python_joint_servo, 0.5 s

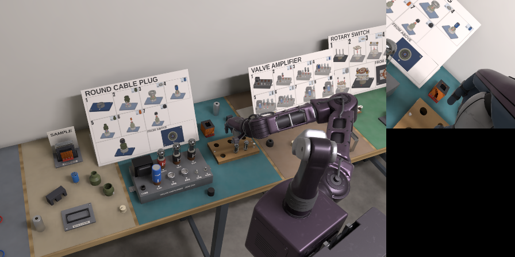R joints 106 63 -119 127 35 -66 92, 503 -223 148, 21 -1 -98, 96 -17 21, 21, tips 13 16 104, 12 63 105, 5 37 62, -8 34 56, -18 33 50. Torso joints 683. Base. Camera -213 533 1162, 56 -45 -69, -60 -80 4
arm.servo_j([1.857, 1.093, -2.077, 2.221, 0.617, -1.149, 1.607])
arm.gripper.move(0.021)
arm.move_thumb(0.013, 0.016, 0.104)
arm.move_index(0.012, 0.063, 0.105)
arm.move_middle(0.005, 0.037, 0.062)
arm.move_ring(-0.008, 0.034, 0.056)
arm.move_little(-0.018, 0.033, 0.050)
torso.move(0.683)
base.move(0.000, 0.000, 0.000)

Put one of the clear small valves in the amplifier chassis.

arm.servo_j([1.855, 1.316, -2.133, 2.127, 0.632, -1.012, 1.415])
arm.move_index(0.013, 0.062, 0.106)
arm.move_middle(0.005, 0.037, 0.063)
arm.move_little(-0.018, 0.033, 0.051)
